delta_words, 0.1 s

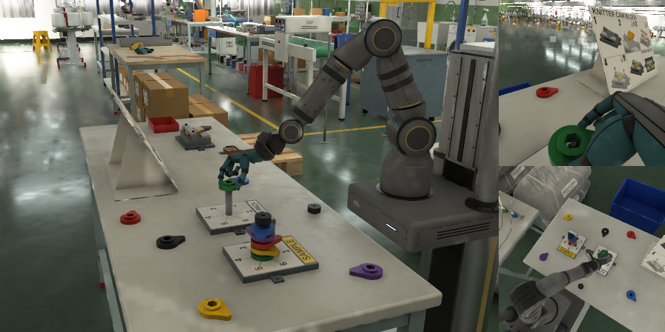R -56 479 1261, -43 77 -46, -73 0 68, 36, tips 12 2 104, 12 63 105, 5 38 53. Base. Camera 585, 0 32 95, 100 0 0

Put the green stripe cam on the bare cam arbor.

R down 13 tipaway 0 close 15t500509501i501491498m500500500 B500500500
